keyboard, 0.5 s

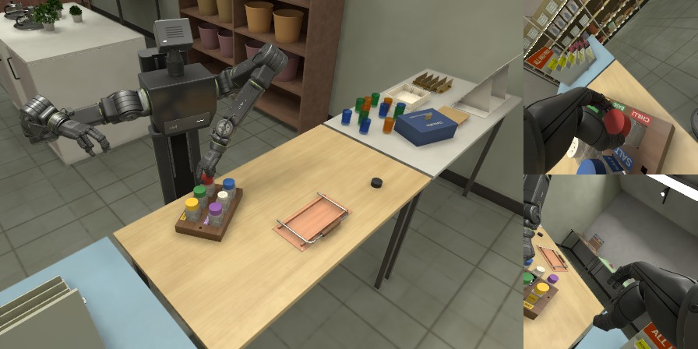R -470 617 894, 47 87 -18, 81 -50 -31, 55, tips 12 6 104, 20 73 105, 5 73 105, -8 34 55, -18 33 50. L -188 861 1083, 1 100 0, 68 -1 73, 37, tips 12 -16 104, 19 -66 105, 5 -65 105, -9 -36 47, -18 -35 43. Base. Camera 970, 1 61 79, 100 -2 0

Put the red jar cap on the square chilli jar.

R> x1 L> r1 e37 x15 thumb 0 3 1 index 0 -3 1 middle 0 -1 0
